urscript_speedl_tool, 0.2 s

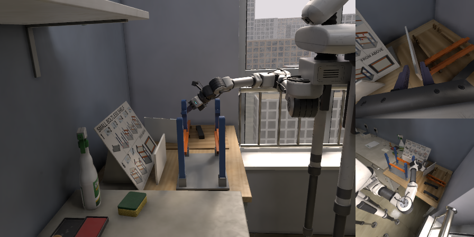R 17 398 1444, -71 63 31, 43 4 90, 28. Base. Camera 579, -1 28 96, 100 5 0

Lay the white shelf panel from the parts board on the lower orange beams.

speedl(in_tool([-0.132, 0.005, 0.012, 0.07, 0.20, -0.20]), a=5)
rq_move(191)
set_base([0.000, 0.000, 0.00])
